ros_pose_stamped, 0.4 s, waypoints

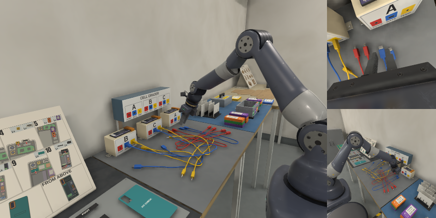R 650 -180 46, 43 -1 -90, -5 -100 -2, 21. Base. Camera 141 654 410, 59 -76 -28, -80 -60 -4
pose: {position: {x: 0.6502, y: -0.1804, z: 0.0463}, orientation: {x: -0.975, y: 0.026, z: -0.219, w: 0.003}}
gripper: {position: 0.0210}
base: {forward: 0.0000, left: 0.0000, turn_left: 0.000}

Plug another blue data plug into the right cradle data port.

pose: {position: {x: 0.6535, y: -0.1904, z: 0.0286}, orientation: {x: -0.974, y: 0.029, z: -0.220, w: 0.048}}
base: {forward: 0.0001, left: 0.0001, turn_left: 0.000}
